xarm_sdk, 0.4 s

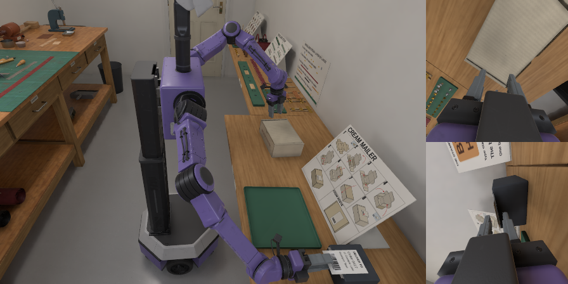R 475 -676 75, 100 3 1, 1 0 -100, 27. L 541 112 148, 14 0 -99, -89 -44 -12, 50. Base. Camera 44 -1055 841, 11 79 -60, 99 -11 5
right.set_servo_cartesian([475.0, -675.6, 75.3, -89.6, 0.1, -88.2])
right.set_gripper_position(240)
left.set_servo_cartesian([541.1, 112.2, 147.5, -172.9, -3.6, -64.2])
left.set_gripper_position(448)
base.move(0.0, 0.0, 0.0)

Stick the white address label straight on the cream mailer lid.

right.set_servo_cartesian([481.1, -676.8, 75.1, -90.0, 0.0, -88.4])
left.set_servo_cartesian([541.2, 112.5, 147.3, -172.9, -3.6, -64.2])
